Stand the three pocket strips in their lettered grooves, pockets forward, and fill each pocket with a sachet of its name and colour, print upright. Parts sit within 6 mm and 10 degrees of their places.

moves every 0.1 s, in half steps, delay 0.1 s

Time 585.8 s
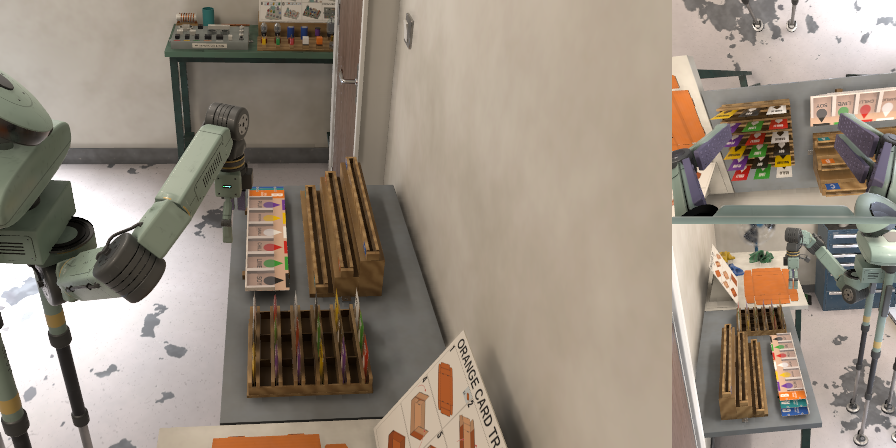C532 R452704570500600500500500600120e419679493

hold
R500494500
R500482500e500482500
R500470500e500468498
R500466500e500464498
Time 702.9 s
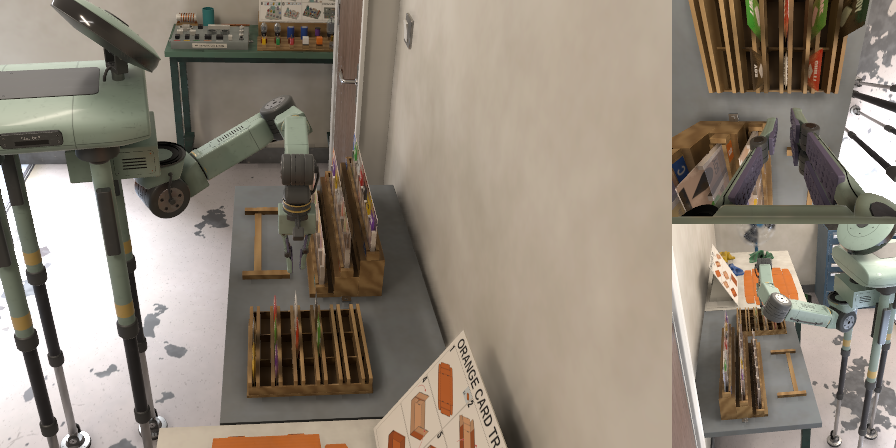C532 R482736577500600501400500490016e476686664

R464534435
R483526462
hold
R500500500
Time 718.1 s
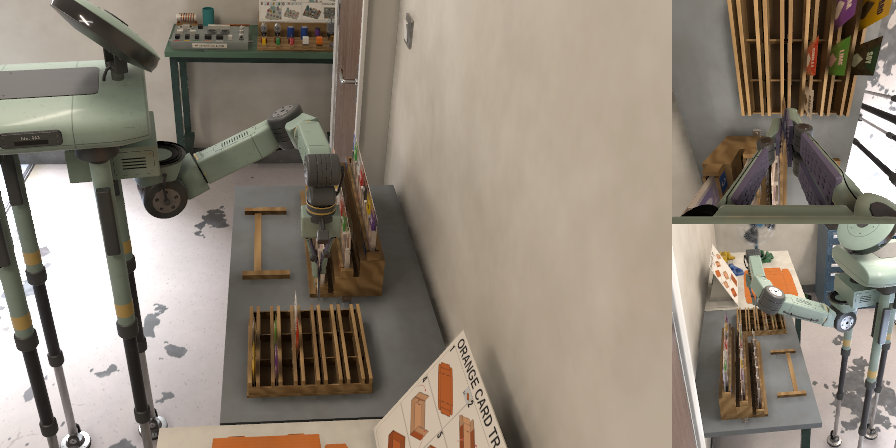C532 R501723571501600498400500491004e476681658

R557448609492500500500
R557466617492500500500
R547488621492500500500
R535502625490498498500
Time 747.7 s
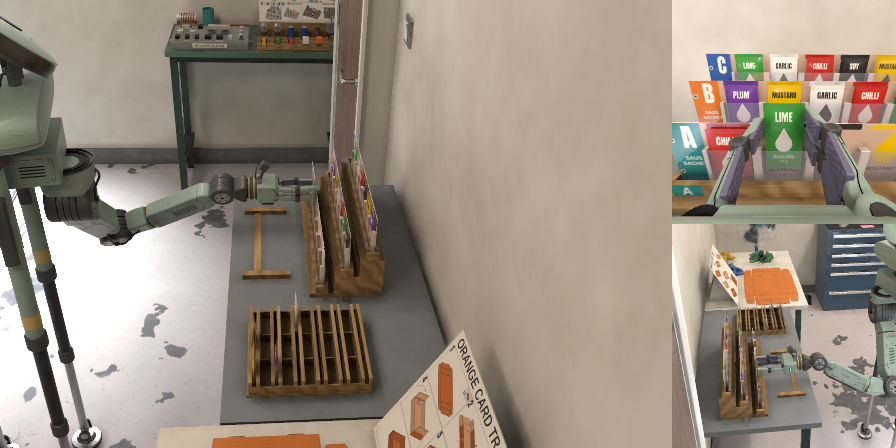C532 R490747686600500510510500400050e347784680

hold
R500500500
hold
R500500500500500500513
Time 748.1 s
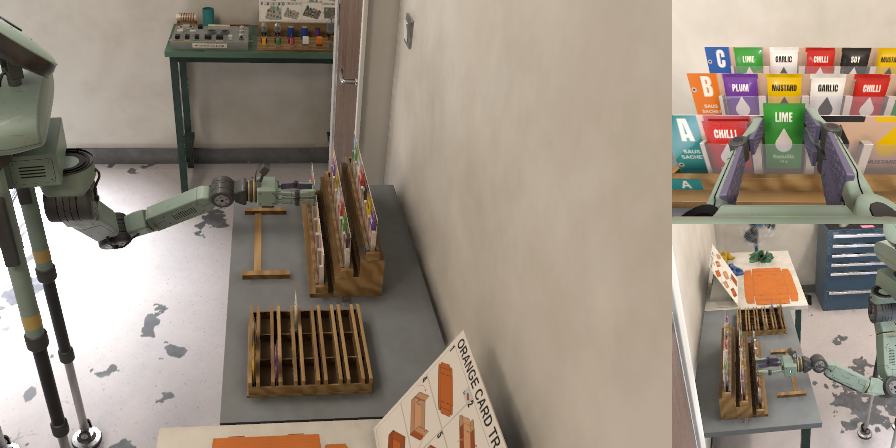C532 R490748686600500510510500400050e346785679

hold
hold
hold
R498496498
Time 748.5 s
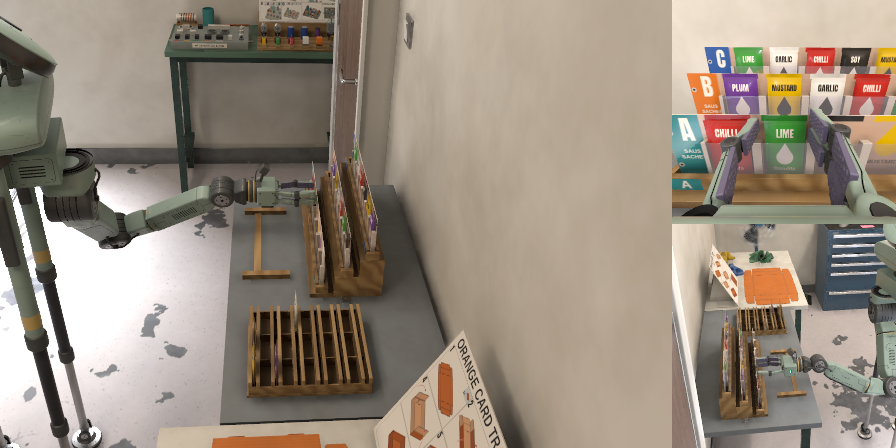C532 R490748686600500510510500400063e346785679

R480476496502502502500
R464454491504504504460
R467452471514516518460e477432559
R483466450525530531460e484378592
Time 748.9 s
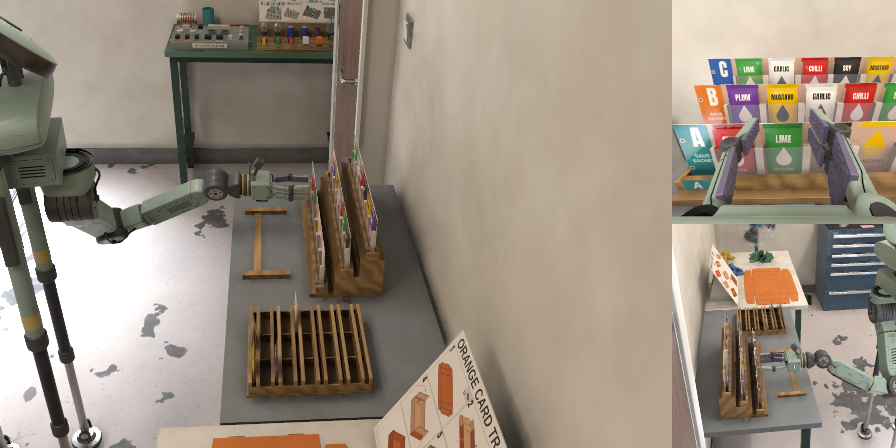C532 R484741683600505505505505400058e343778685

R495478442533538539460e494338602
R497484440535538543465e512320588
R499484440535538543500
R499484442533540543500
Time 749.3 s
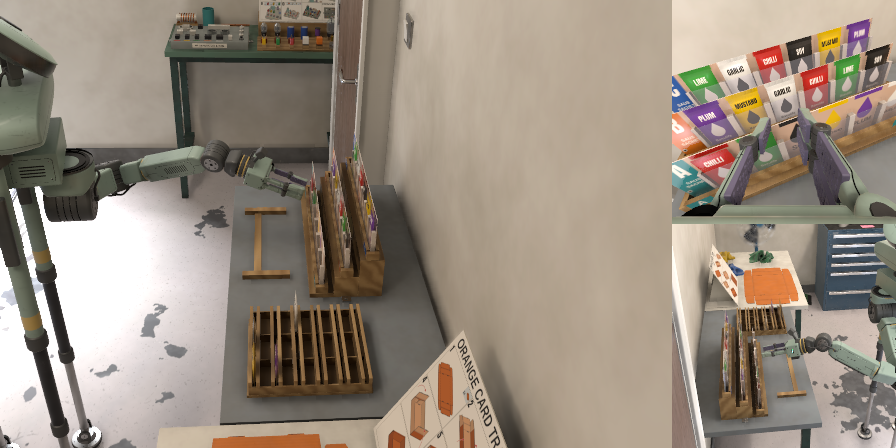C532 R483737670592536484473526407025e345743704

R499484442533540543500
R497482440535540543500
R497482440535540543500
R497482442533538543500
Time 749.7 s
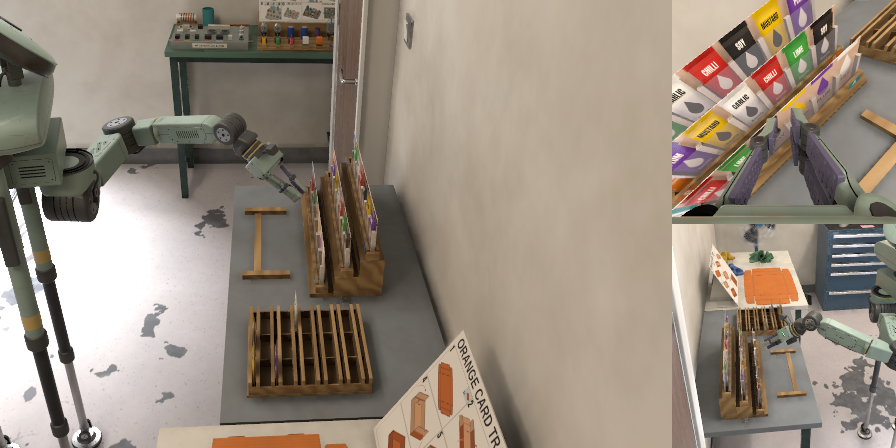C532 R483733658568568474439534428016e359715706

R497484442533538543500
R495482438535540543500
R494484436535538541500
R494484430535538541500
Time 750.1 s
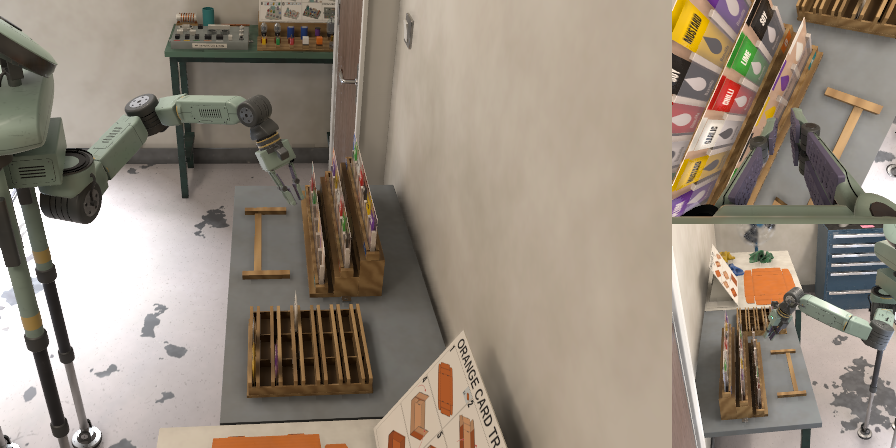C532 R482730645536591479413525458016e381696696

R490484414535538541500
R488486398533536541500
R483490386527528533500
R481496378519520522500
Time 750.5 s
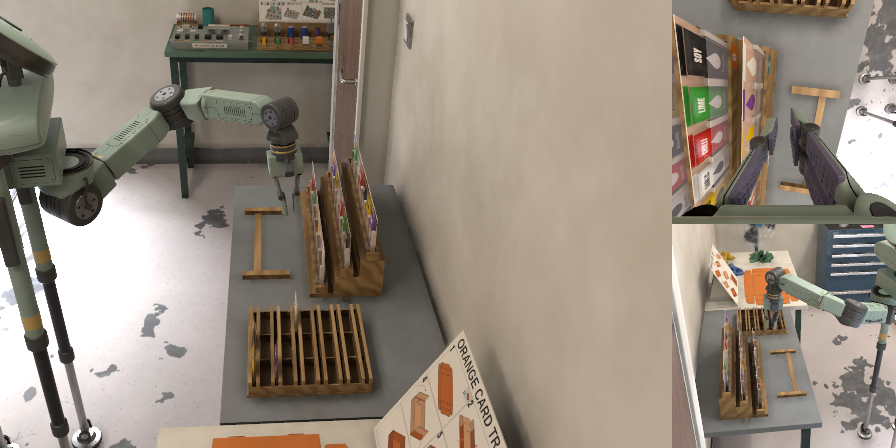C532 R479727624505600496401504486016e403684677

R479504378510510510500
R477508377
R477510377e545502443
R477510373e553522441
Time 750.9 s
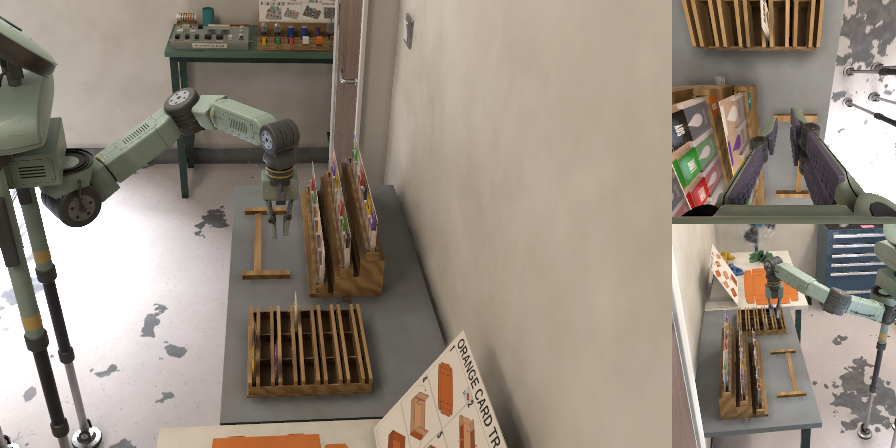C532 R474728597500600501400500490016e414681663

R477510373e550520435
R477510377
R475508379
R475510375
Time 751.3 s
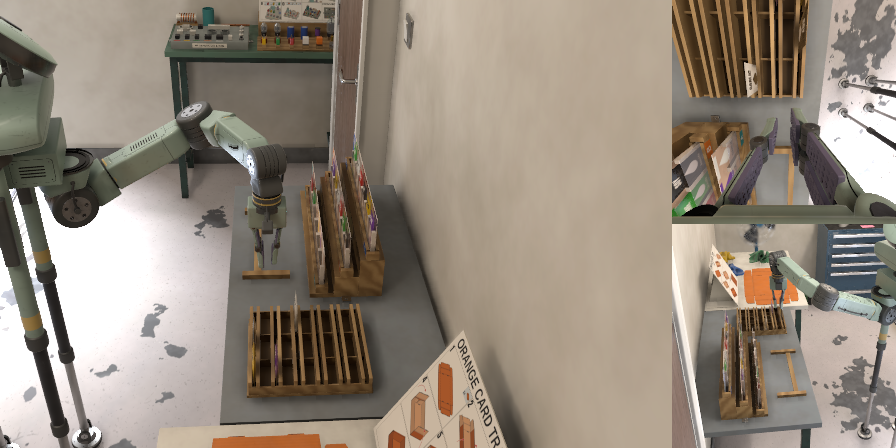C532 R469730570500600501400500490016e424683647

R479520378
R483534388
R490548416
R499554448
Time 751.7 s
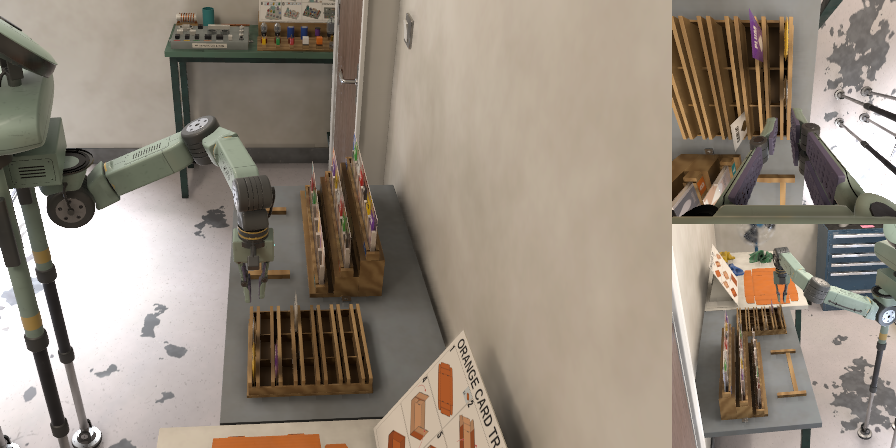C532 R465737547500600501400500490016e430686629

R503538476
hold
hold
hold
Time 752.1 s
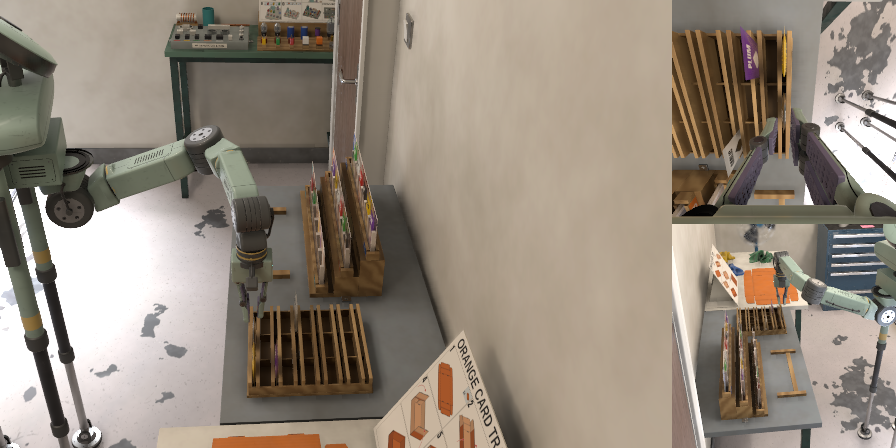C532 R466741544500600500400500490016e431688627

R500500502
hold
R500516500
R500548500
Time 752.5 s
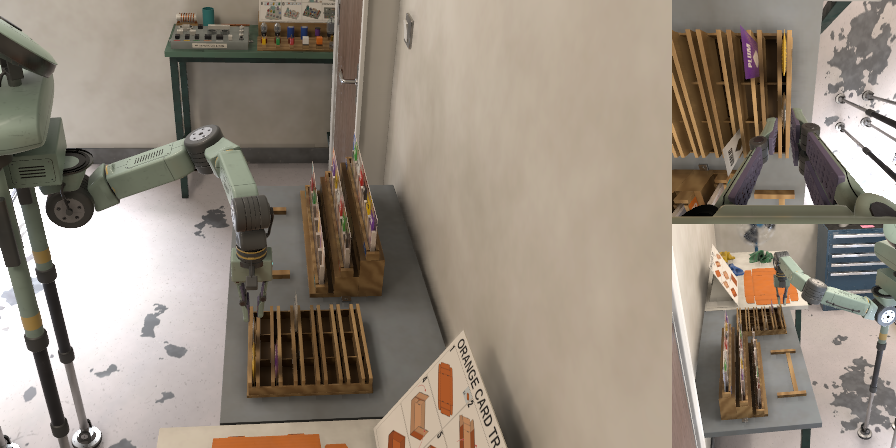C532 R465742544500600500400500490016e431689627

R500560500500500502484
R500536500
hold
hold
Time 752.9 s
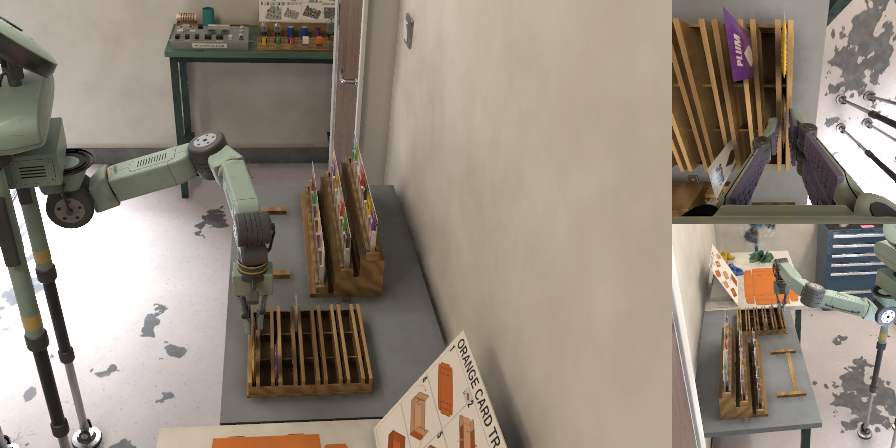C532 R465750544499600500400499490006e432692628

hold
hold
hold
hold
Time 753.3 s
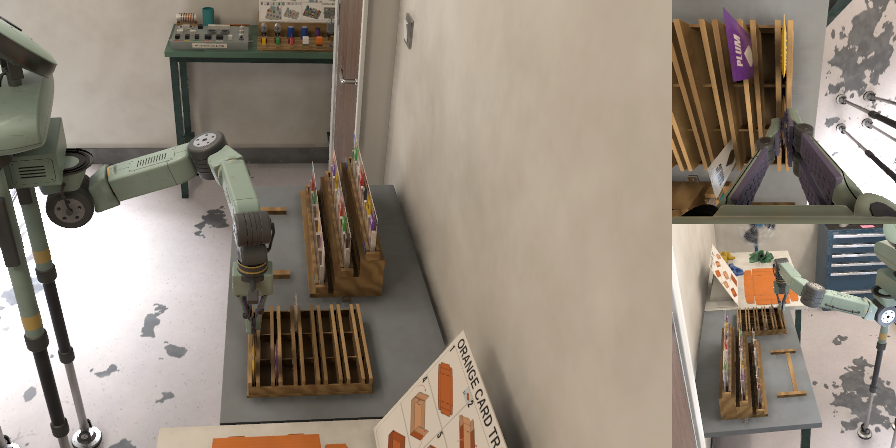C532 R465750544499600500400499490004e432692628

R500478500
R500434500
R502394504
R506378510
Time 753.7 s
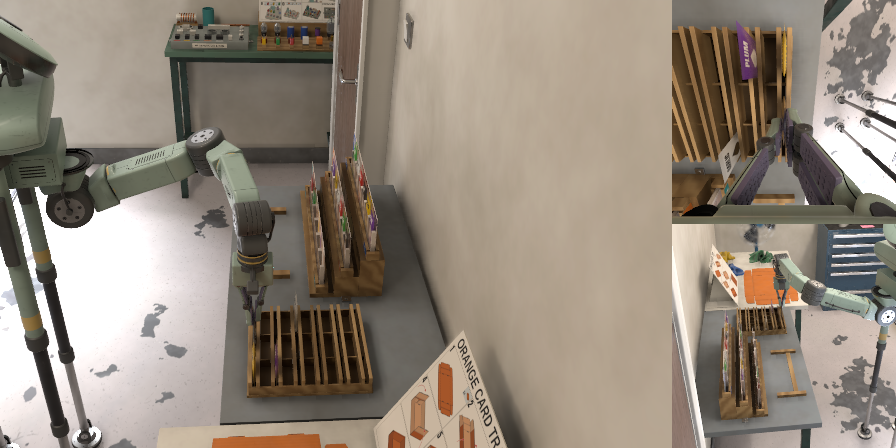C532 R466738544500600500400500490004e431687627

R519390532
R538426567498500500500
R556460597496500500500
R565488611496500500500
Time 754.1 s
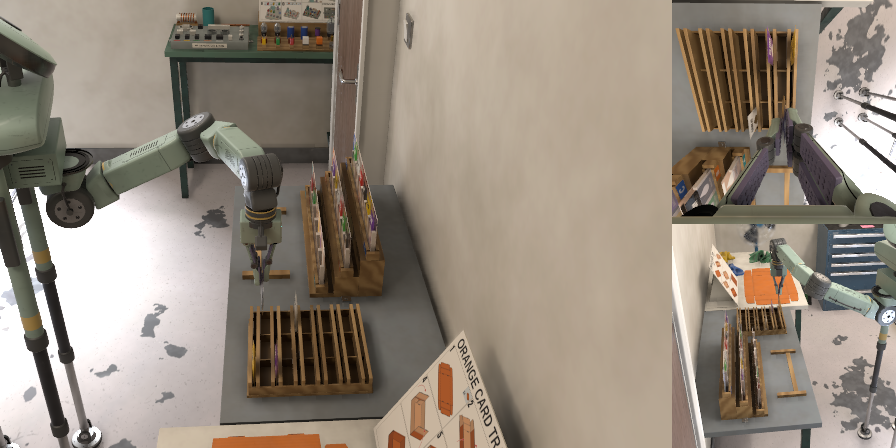C532 R473721557500600498400500490004e427681633

R565502611498500500500
R565504611498500498500
R565502613496500498500
R565502613
